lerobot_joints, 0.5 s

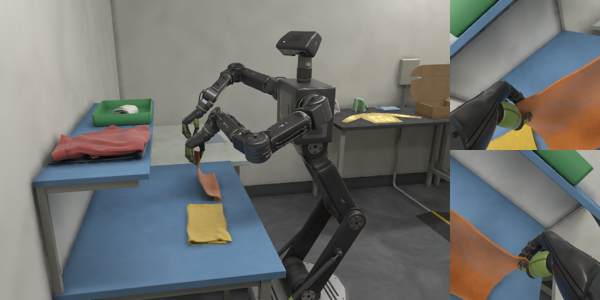R joints 113 53 -120 115 63 -54 72, 506 -202 1031, -1 7 -100, 100 4 -1, 1, tips 15 38 125, 21 55 126, 4 54 125, -12 48 122, -27 50 109. L joints 71 30 -74 109 42 -85 71, 510 50 1006, 0 -7 -100, -100 6 0, 1, tips 15 -36 124, 21 -52 126, 4 -53 125, -13 -47 122, -27 -49 109. Torso joints 477. Base. Camera 624 1635 1574, -14 -94 -31, -99 16 -1
{"right_j1.pos": 112.7, "right_j2.pos": 52.9, "right_j3.pos": -119.9, "right_j4.pos": 115.0, "right_j5.pos": 63.3, "right_j6.pos": -53.9, "right_j7.pos": 72.3, "right_grip.pos": 1, "right_thumb_x.pos": 15.2, "right_thumb_y.pos": 38.2, "right_thumb_z.pos": 124.8, "right_index_x.pos": 21.3, "right_index_y.pos": 54.7, "right_index_z.pos": 125.7, "right_middle_x.pos": 3.8, "right_middle_y.pos": 53.5, "right_middle_z.pos": 125.4, "right_ring_x.pos": -12.2, "right_ring_y.pos": 48.2, "right_ring_z.pos": 121.9, "right_little_x.pos": -27.2, "right_little_y.pos": 50.1, "right_little_z.pos": 109.5, "left_j1.pos": 70.9, "left_j2.pos": 29.7, "left_j3.pos": -73.6, "left_j4.pos": 108.6, "left_j5.pos": 42.2, "left_j6.pos": -85.2, "left_j7.pos": 71.0, "left_grip.pos": 1, "left_thumb_x.pos": 14.8, "left_thumb_y.pos": -35.9, "left_thumb_z.pos": 124.5, "left_index_x.pos": 21.3, "left_index_y.pos": -51.5, "left_index_z.pos": 125.5, "left_middle_x.pos": 4.5, "left_middle_y.pos": -52.6, "left_middle_z.pos": 125.0, "left_ring_x.pos": -12.9, "left_ring_y.pos": -47.1, "left_ring_z.pos": 121.8, "left_little_x.pos": -27.3, "left_little_y.pos": -49.3, "left_little_z.pos": 109.3, "t1.pos": 477.0, "forward.pos": 0.0, "left.pos": 0.0, "turn_left.pos": 0.0}

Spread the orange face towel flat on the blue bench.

{"right_j1.pos": 106.9, "right_j2.pos": 48.0, "right_j3.pos": -121.5, "right_j4.pos": 105.5, "right_j5.pos": 60.6, "right_j6.pos": -47.2, "right_j7.pos": 72.1, "right_grip.pos": 0, "right_thumb_x.pos": 15.2, "right_thumb_y.pos": 40.3, "right_thumb_z.pos": 124.2, "right_index_x.pos": 21.1, "right_index_y.pos": 52.7, "right_index_z.pos": 125.0, "right_middle_x.pos": 3.8, "right_middle_y.pos": 53.2, "right_middle_z.pos": 125.3, "right_ring_x.pos": -12.2, "right_ring_y.pos": 48.1, "right_ring_z.pos": 121.9, "right_little_x.pos": -27.1, "right_little_y.pos": 50.0, "right_little_z.pos": 109.4, "left_j1.pos": 68.3, "left_j2.pos": 27.3, "left_j3.pos": -75.1, "left_j4.pos": 98.2, "left_j5.pos": 39.1, "left_j6.pos": -77.2, "left_j7.pos": 66.9, "left_grip.pos": 0, "left_thumb_x.pos": 15.4, "left_thumb_y.pos": -38.6, "left_thumb_z.pos": 124.0, "left_index_x.pos": 20.9, "left_index_y.pos": -50.5, "left_index_z.pos": 125.2, "left_middle_x.pos": 4.5, "left_middle_y.pos": -53.3, "left_middle_z.pos": 124.9, "left_ring_x.pos": -12.9, "left_ring_y.pos": -47.1, "left_ring_z.pos": 121.8, "left_little_x.pos": -27.2, "left_little_y.pos": -49.3, "left_little_z.pos": 109.3, "t1.pos": 477.9, "forward.pos": -0.2, "left.pos": 0.0, "turn_left.pos": 0.0}
